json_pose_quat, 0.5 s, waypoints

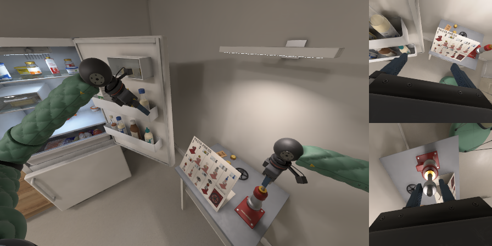R 562 -302 1136, 0 0 -100, -72 70 0, 42. L 618 321 1437, 52 -28 -81, -56 -82 -8, 110. Base. Camera 150 18 1684, 83 16 -54, 19 -98 0
{"right": {"position": [0.562, -0.302, 1.136], "rotation": [0.001, -0.390, 0.921, 0.001], "gripper": 0.042}, "left": {"position": [0.618, 0.321, 1.437], "rotation": [0.056, 0.905, -0.291, 0.307], "gripper": 0.110}, "base": [0.000, 0.000, 0.000]}

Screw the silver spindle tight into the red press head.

{"right": {"position": [0.562, -0.302, 1.135], "rotation": [0.000, -0.373, 0.928, 0.002], "gripper": 0.000}}
